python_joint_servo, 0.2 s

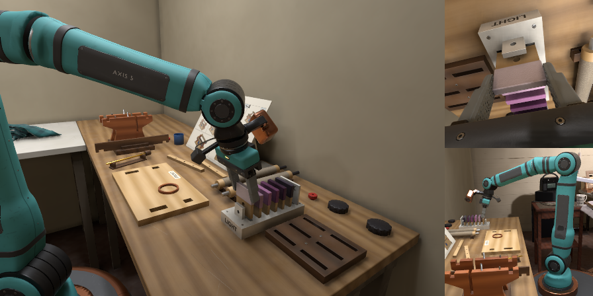R joints 18 -9 116 11 59 -38, 590 -138 97, 28 8 -96, -26 96 0, 61. Camera 371 -659 386, 28 91 -31, 96 -29 2
arm.servo_j([0.322, -0.155, 2.032, 0.193, 1.021, -0.668])
arm.gripper.move(0.061)

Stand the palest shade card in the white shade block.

arm.servo_j([0.322, -0.150, 2.041, 0.194, 1.007, -0.671])
arm.gripper.move(0.052)
